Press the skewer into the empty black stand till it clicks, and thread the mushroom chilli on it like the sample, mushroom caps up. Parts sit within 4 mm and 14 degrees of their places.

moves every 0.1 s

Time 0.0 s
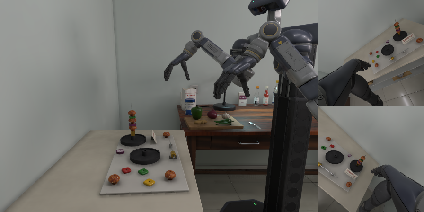C513 R525531537500600500401500489096t515488623i521606624m504606625r487607622l472604602e598525504 L567537441500600500599500511096t515512623i521394624m504394625r487393622l472396602e627542402

R501499501 L501499501
B505499500
B516498500
B529496500
B536495500
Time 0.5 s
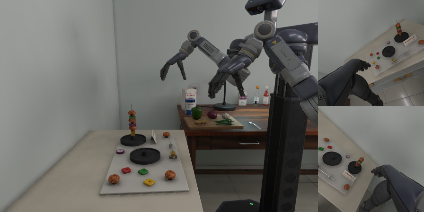C513 R518531537500600500401500489096t515488623i521606624m504606625r487607622l472604602e591524505 L560537441500600500599500511096t515512623i521394624m504394625r487393622l472396602e620542403

B534495500
B524497500
R506498501 B510499500
hold
hold
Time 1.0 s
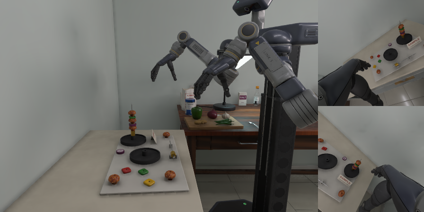C513 R509531537500600500401500489096t515488623i521606624m504606625r487607622l472604602e581525505 L551537442500600500599500511096t515512623i521394624m504394625r487393622l472396602e610542403

hold
L495501502
hold
hold
hold
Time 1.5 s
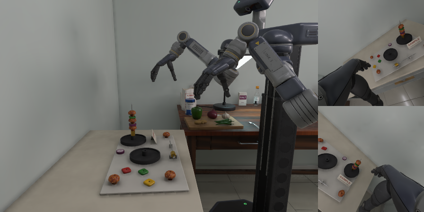C513 R507532538501600500401501489096t515488623i521606624m504606625r487607622l472604602e581525505 L549538442501600500599499511096t515512623i521394624m504394625r487393622l472396602e610542403

hold
hold
hold
Li499500500m500508500r500502501
Li497500500m500530494r500525500l501510505
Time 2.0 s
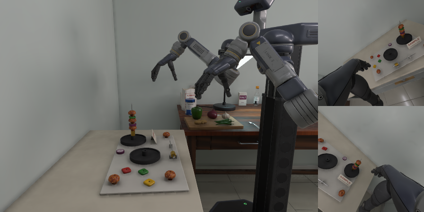C513 R508531537500600500401500489096t515488623i521606624m504606625r487607622l472604602e581525505 L550538442500600500599500511096t515512623i521394624m504398625r487394622l472396602e610542403

Li495500500m501553474r501555484l504540505
Li495500500m502552453r502561458l507563484
Lm502532456r502540445l506553458
Lr501514460l502526456
Ll501504471
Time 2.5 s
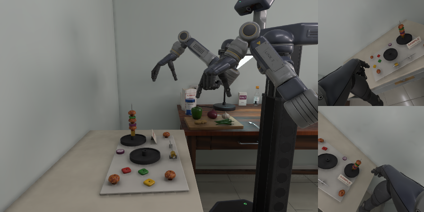C513 R508531537500600500401500489096t515488623i521606624m504606625r487607622l472604602e581525505 L550537442500600500599500511072t515512623i515395624m506456576r489460568l478462567e610542403

Lr501500496
Ll501500496
hold
Ll500500499
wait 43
L502501501500500499500
L503504500500499498500
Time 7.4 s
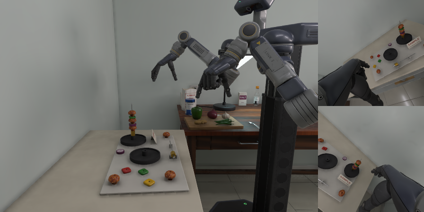C513 R508531537500600500401500489096t515488623i521606624m504606625r487607622l472604602e581525505 L550538442501600501599499511072t515512623i515395624m506456575r490460566l479461560e610542403

L504507498501498498500
L506510497501498497500e511505502
L508513497502498495500e513504502
L509515497502498494500e514505503
L511518497502497493500e516507504
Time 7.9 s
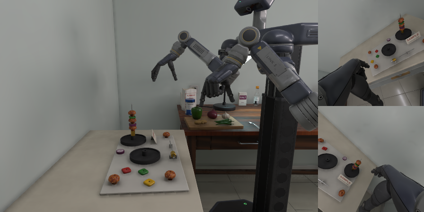C513 R508531537500600500401500489096t515488623i521606624m504606625r487607622l472604602e581525505 L554544440509600503598491515072t515512623i515395624m506456575r490460566l479461560e616545404

L513520497503496493500e518509505
L515523498504496492500e520510507
L517525499505496491500e522510509
L518526500506496490500e523511510
L520527502506496490500e523512512
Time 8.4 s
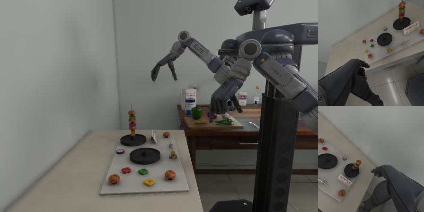C513 R508531537500600500401500489096t515488623i521606624m504606625r487607622l472604602e581525505 L562558438524596513594473520072t515512623i515395624m506456575r490460566l479461560e627551408

L522528505507496490500e524512515
L523529509508496490500e525513517
L523529512509496490500e525513519
L523528516510497491500e524514522
L522527520511497492500e522514525
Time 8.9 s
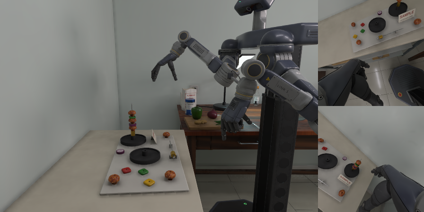C513 R508531537500600500401500489096t515488623i521606624m504606625r487607622l472604602e581525505 L575574444540586531586453521072t515512623i515395624m506456575r490460566l479461560e641558419

L521525524512497492500e520514528
L519522528513498493500e518514530
L516520532514498495500e515514532
L512517535514498496500e512515533
L509513537514499497500e508515534
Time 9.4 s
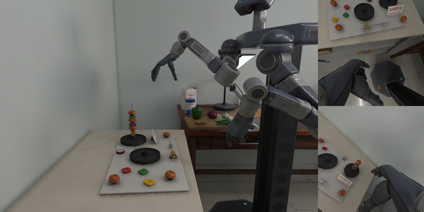C513 R508531537500600500401500489096t515488623i521606624m504606625r487607622l472604602e581525505 L585585460548570553578439510072t515512623i515395624m506456575r490460566l479461560e651566436

L504509539515500499500e504515534
L499505540515500501500e500515535
L495501540514501503500e496514535
L491497539513501505500e492514534
L486493538512501506500e488514533
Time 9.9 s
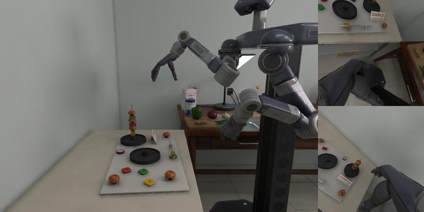C513 R508531537500600500401500489096t515488623i521606624m504606625r487607622l472604602e581525505 L584587483547554569580440493072t515512623i515395624m506456575r490460566l479461560e651574455

L483489535511502507500e483513531
L480486532510502509500e480511527
L477483528509502511500e478511524
L476481524507502512500e475510520
L475480520505503512500e473509515
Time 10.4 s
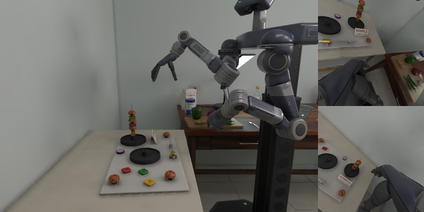C513 R508531538500600500401500489096t515488623i521606624m504606625r487607622l472604602e581525505 L572579499541549577588458479072t515512623i515395624m506456575r490460566l479461560e640580469

L475480516503503513500e471508511
L476480511501503513500e471506507
L477481507499502513500e471505502
L478482505497502513500e472504497
L480483502496503513500
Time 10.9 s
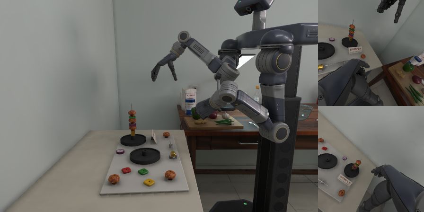C513 R508531538500600500401500489096t515488623i521606624m504606625r487607622l472604602e581525505 L558569505533557575594480474072t515512623i515395624m506456575r490460566l479461560e624584472

L482486498494503512500
L484489496492503511500e477500485
L486491494491502509500e479499481
L487495490490502508500e482498478
L490497490490503507500e485497477
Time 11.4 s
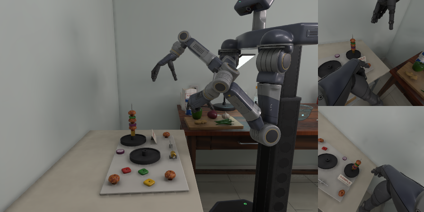C513 R508531538500600500401500489096t515488623i521606624m504606625r487607622l472604602e581525505 L548564501524574563595494470072t515512623i515395624m506456575r490460566l479461560e611584463

L492500488489502506500e488496477
L494503487488502505500e491496476
L496505486488501504500e494495475
L498506485489501502500e497494475
L499508484489501501500e499493476
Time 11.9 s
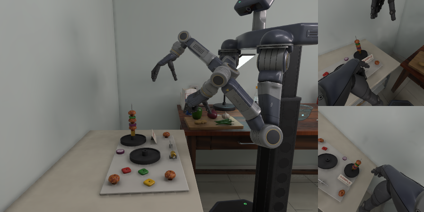C513 R508531538500600500401500489096t515488623i521606624m504606625r487607622l472604602e581525505 L544567493519587545595496468072t515512623i515395624m506456575r490460566l479461560e607581450

L500509484489501501500e501492476
L502510484489501500500e503492477
L504511484490501499500e504492479
L505511485491501498500e505492481
L505511486492501498500e505492482
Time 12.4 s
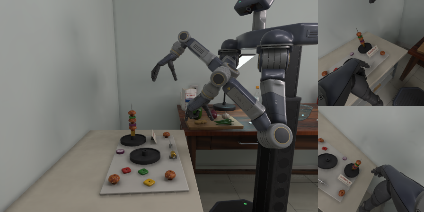C513 R508531537500600500401500489096t515488623i521606624m504606625r487607622l472604602e581525505 L545573483521594527594489468072t515512623i515395624m506456575r490460566l479461560e609577439

L505510486492500498500e506493484
L506509487493500497500e505493486
L506508489494500497500e505493488
L506508491495500498500e506494490
L505506492496500498500e505496492
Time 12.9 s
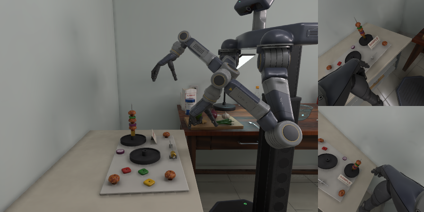C513 R508531537500600500401500489096t515488623i521606624m504606625r487607622l472604602e581525505 L548579475525596516593481469072t515512623i515395624m506456575r490460566l479461560e613573432

L505504494496500499500e503496493
L504504496497500499500e503497494
L503502498
L502501499
hold
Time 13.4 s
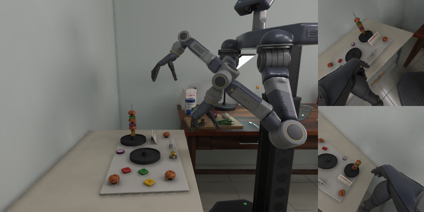C513 R508531537500600500401500489096t515488623i521606624m504606625r487607622l472604602e581525505 L549580472527596512593478470072t515512623i515395624m506456575r490460566l479461560e615573430

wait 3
L501499502
hold
L501499502
hold
L501499501
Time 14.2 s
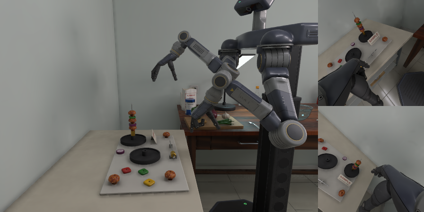C513 R508531537500600500401500489096t515488623i521606624m504606625r487607622l472604602e581525505 L549580472527596512593478470072t515512623i515395624m506456575r490460566l479461560e614573430

hold
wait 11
R501498515 L492502501495499501500t500494502i500512502
R500496530 L482505500491498503500t500488502i500517502
R499495544e472485508 L477506500487497505500t500489501i500516501
R499493552e470470509 L475507500484496506500t500489500i500511500
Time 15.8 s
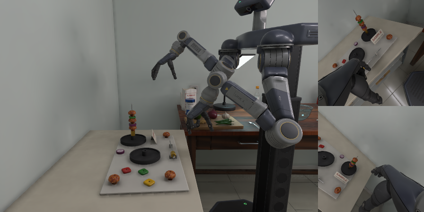C513 R508530548500600500401500489096t515488623i521606624m504606625r487607622l472604602e574521507 L543582471523597501595478476054t515502625i515410626m506456575r490460566l479461560e608570427

R501492555e468463513 L476507501483496506500t500491499i500511500
R501491554e470460515 L479506501483495506500t500490500i500512500
R501490554e467463522 L480507500483495507500t500488500i500511500
R500489554e468460528 L480507500483496507500t500488500i500505500
R500489554e469463533 L480507501483496506500t500490500i500504500
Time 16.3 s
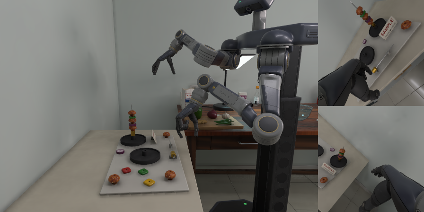C513 R508525578500600500401500489096t515488623i521606624m504606625r487607622l472604602e556499518 L529586470512595471598484490031t515487625i515425626m506457575r490460566l479461560e593565426

R500488553e468473538 L480507501484496506500t500502500
R500488551e470482540 L479507500484496507500t500498500i500508499m500500498r500500499l500499499
R501489545e476485538 L479508500483495507500t500498500i500501500m500500499
R501492532e484490528 L481509500484496506500t500495500
R501495519e491494517 L485508501487497505500t500498500i500499500m500500501
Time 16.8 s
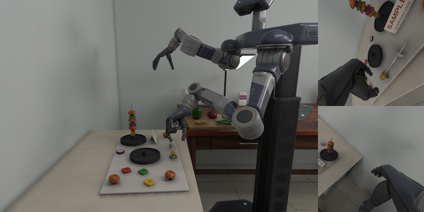C513 R508520603500600500401500489096t515488623i521606624m504606625r487607622l472604602e543488538 L517591469505583444600495502024t515482625i515429625m506457573r490460566l478461559e579561431

R501497510 L492507501491498504500t500497500i500499500
R502498504 L497505500494498502500
R502498501 L500503500497499501500
hold
L501500501499500500500
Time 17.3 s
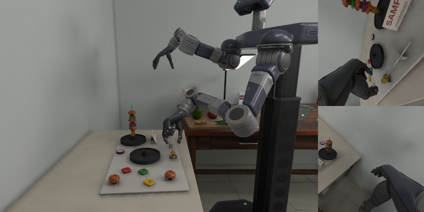C513 R508519606500600500401500489096t515488623i521606624m504606625r487607622l472604602e541487541 L515593469504577436600499505022t515479625i515428625m506457574r490460566l478461559e575561434

R501500500
hold
hold
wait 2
R502499500 L501500499
hold
